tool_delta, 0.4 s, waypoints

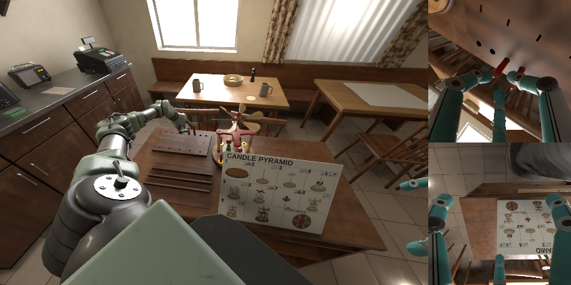R 400 278 74, 0 100 0, -77 0 64, 142, tips 0 -82 147, 71 41 147, -71 41 147. L -157 569 729, 42 82 38, -62 57 -54, 27, tips 0 22 146, 19 -11 147, -19 -11 147. Base. Head 40 44. Camera 669, 0 69 72, 100 0 0

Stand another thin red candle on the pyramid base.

R500500500500500500500 L500501545500499499501i500500500m500500501 B500500500
